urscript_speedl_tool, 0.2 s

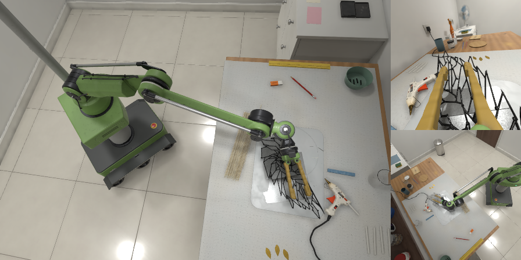R 298 1033 150, 17 26 -95, -98 -1 -18, 43. Camera 1135, -10 91 39, 99 11 0

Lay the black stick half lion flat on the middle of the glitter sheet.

speedl(in_tool([-0.145, -0.002, 0.083, 0.01, -0.54, 0.01]), a=5)
rq_move(165)
